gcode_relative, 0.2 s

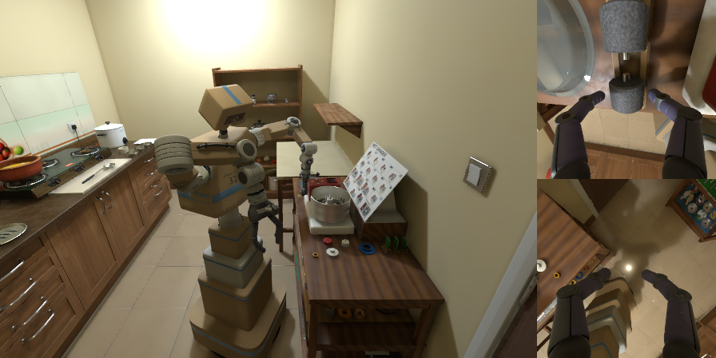R 399 -339 282, 31 -14 -94, -43 -90 0, 45, tips 0 -31 146, 0 30 146. L 262 482 43, -7 16 -98, 40 -90 -17, 63, tips 0 40 146, 0 -40 146. Base. Camera 682 -916 822, -39 81 -43, 91 42 -4

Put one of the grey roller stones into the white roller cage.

T2 G91 G1 X-0.4 Y-0.2 Z-5.5 A0.0 B0.0 C0.0 S63.5
